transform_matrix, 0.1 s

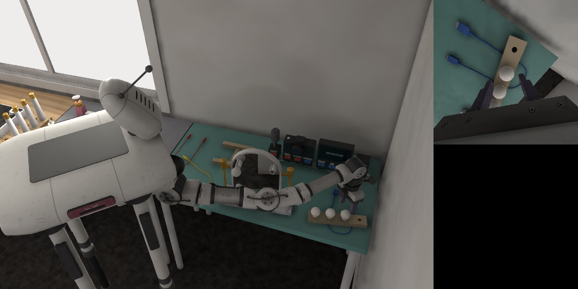R 912 -214 102, 1 0 -100, 0 -100 0, 55. Base. Camera 87 -1036 1415, 24 72 -66, 92 -38 -8
matrix: 1.000 -0.003 0.008 0.912 -0.003 -1.000 0.005 -0.214 0.008 -0.005 -1.000 0.102; gripper: 0.055
base: 0.000 0.000 0.000

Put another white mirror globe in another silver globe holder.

matrix: 1.000 -0.004 0.008 0.911 -0.004 -1.000 0.005 -0.214 0.008 -0.005 -1.000 0.098
